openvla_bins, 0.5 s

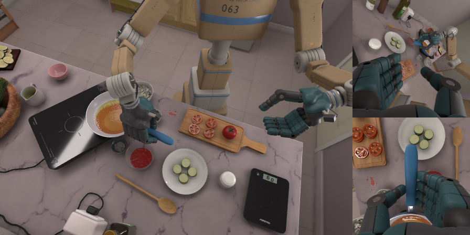R -115 56 829, 23 60 77, -50 75 -43, 25, tips 0 -26 179, 43 24 183, 14 24 183, -14 24 183, -43 24 183. L 339 -6 710, -89 28 37, -42 -83 -37, 52, tips 0 40 180, 43 -38 183, 14 -38 183, -14 -38 183, -43 -38 183. Camera 879, 5 -48 -88

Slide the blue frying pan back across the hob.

92 154 111 126 157 181 16 128 128 128 128 128 128 128 128 128 128 128 128 128 128 128 128 128 128 128 128 128 85 128 128 128 128 128 128 128 128 128 128 128 128 128 128 128
